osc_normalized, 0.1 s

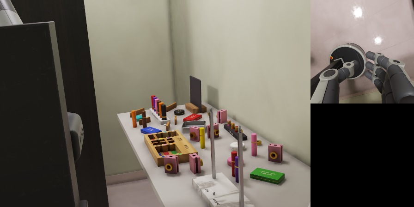R 383 230 76, -7 4 -100, 92 -37 -8, 16, tips 0 -21 176, 30 18 178, 0 19 178, -30 19 178. Base. Camera -925 -209 593, 96 -10 -24, -13 -99 -8

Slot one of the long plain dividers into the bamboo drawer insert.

[0.000, 0.000, 0.000, 0.000, 0.000, 0.000, 0.79, 0.000, 0.000, 0.000, 0.000, 0.000, 0.000, 0.000, 0.000, 0.000, 0.000, 0.000, 0.000, 0.084, 0.000, -0.001]
